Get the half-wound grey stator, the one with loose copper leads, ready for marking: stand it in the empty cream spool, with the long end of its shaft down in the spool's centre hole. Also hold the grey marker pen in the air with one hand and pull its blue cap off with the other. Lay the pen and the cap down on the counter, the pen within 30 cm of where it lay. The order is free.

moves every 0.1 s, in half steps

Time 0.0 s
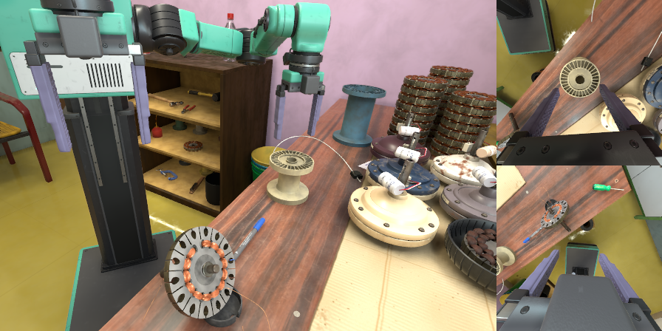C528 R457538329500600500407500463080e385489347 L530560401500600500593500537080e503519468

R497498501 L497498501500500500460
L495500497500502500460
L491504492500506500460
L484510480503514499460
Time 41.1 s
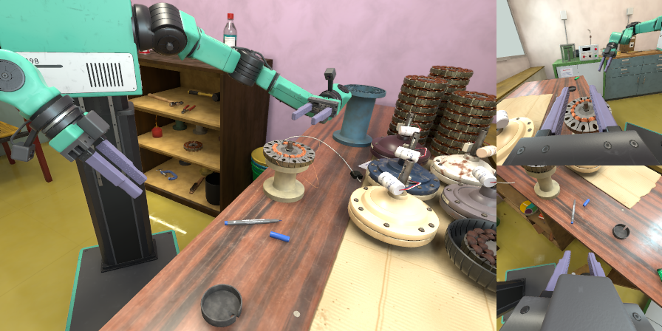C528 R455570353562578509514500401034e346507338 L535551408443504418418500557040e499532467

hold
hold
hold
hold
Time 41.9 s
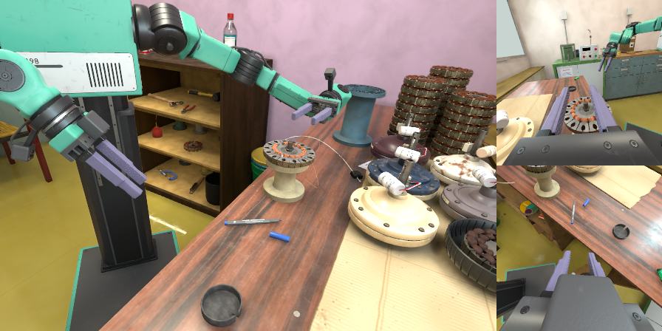C528 R455570353562578509514500401034e346507338 L535551408443504418418500557040e499532467

hold
hold
hold
hold
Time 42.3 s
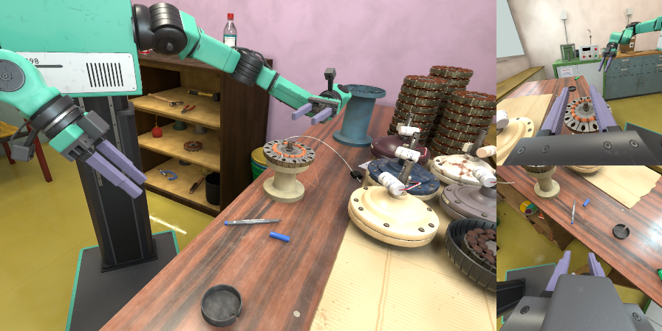C528 R455570353562578509514500401034e346507338 L535551408443504418418500557040e499532467

hold
hold
hold
hold
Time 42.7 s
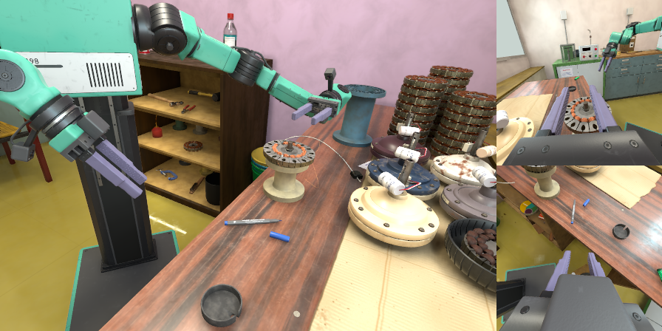C528 R455570353562578509514500401034e346507338 L535551408443504418418500557040e499532467

hold
hold
hold
hold
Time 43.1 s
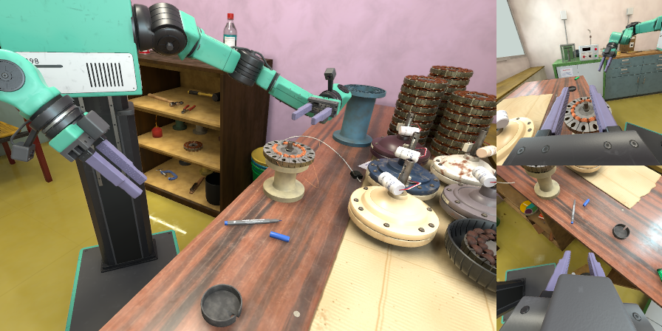C528 R455570353562578509514500401034e346507338 L535551408443504418418500557040e499532467

hold
hold
hold
hold
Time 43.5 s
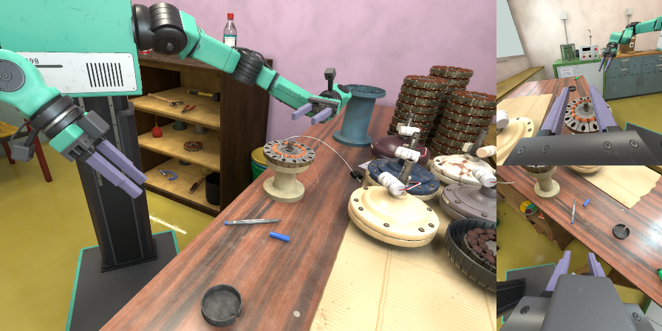C528 R455570353562578509514500401034e346507338 L535551408443504418418500557040e499532467

hold
hold
hold
hold
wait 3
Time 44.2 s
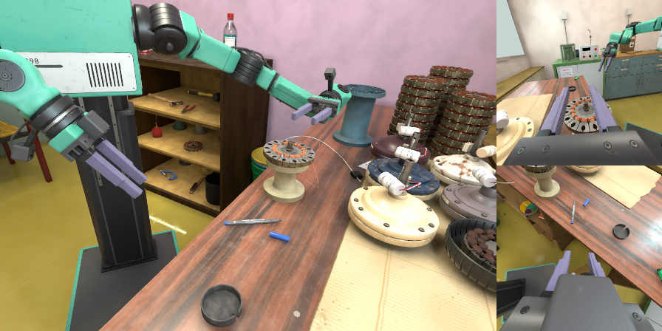C528 R455570353562578509514500401034e346507338 L535551408443504418418500557040e499532467

hold
hold
hold
hold
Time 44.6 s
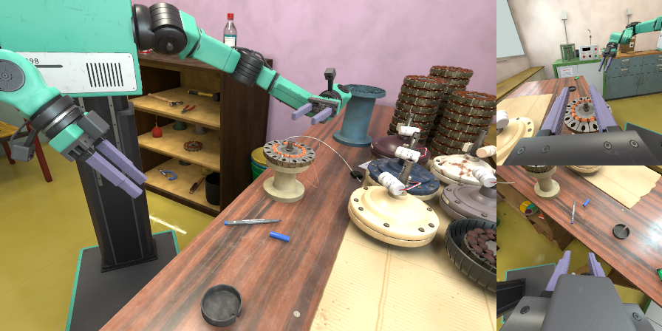C528 R455570353562578509514500401034e346507338 L535551408443504418418500557040e499532467

hold
hold
hold
hold
